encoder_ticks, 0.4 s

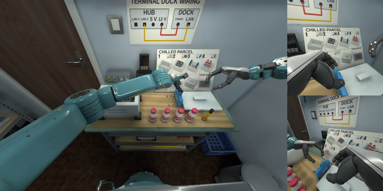R joints 84 78 -80 83 135 -56 -8, 505 -374 204, -14 66 -74, 98 21 0, 40, tips 15 20 124, 21 74 125, 4 74 125. L joints 77 -8 -79 67 -143 47 -86, 548 -237 151, -4 -68 -73, -100 6 0, 47, tips 15 -16 125, 21 -78 125, 4 -77 125. Torso joints 318. Base. Head -3 47. Camera 144 -4 523, 68 -4 -73, -5 -100 0
3007,2935,1136,2993,3581,1412,1953,40,15,20,124,21,74,125,4,74,125,2923,1955,1154,2806,423,2588,1066,47,15,-16,125,21,-78,125,4,-77,125,318,0,0,2048,2014,2582

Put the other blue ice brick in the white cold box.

2988,2929,1134,2955,3603,1399,1903,40,15,20,124,21,75,125,4,75,125,2956,1918,1086,2738,451,2535,1108,46,15,-16,125,21,-77,126,4,-78,126,318,0,0,2048,2013,2582
